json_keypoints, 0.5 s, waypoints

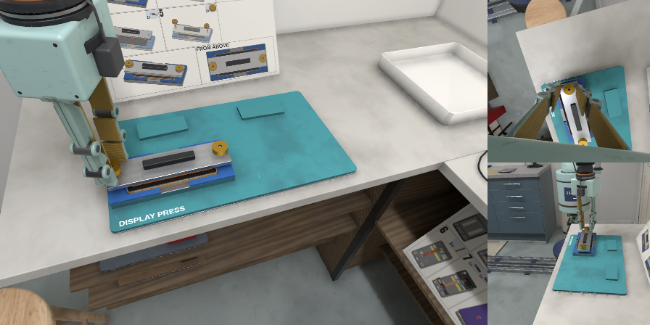R 892 194 75, 0 0 -100, 38 93 0, 42. Base. Camera 969 -193 461, 25 62 -74, 94 -33 5
{"arm": {"points": [892.5, 194.7, 194.9, 880.5, 165.6, 74.9, 903.9, 223.3, 74.8]}, "base": [0.0, 0.0, 0.000]}

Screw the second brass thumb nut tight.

{"arm": {"points": [892.4, 195.0, 194.7, 892.3, 183.5, 74.8, 892.1, 205.8, 74.7]}, "base": [0.0, 0.6, 0.000]}
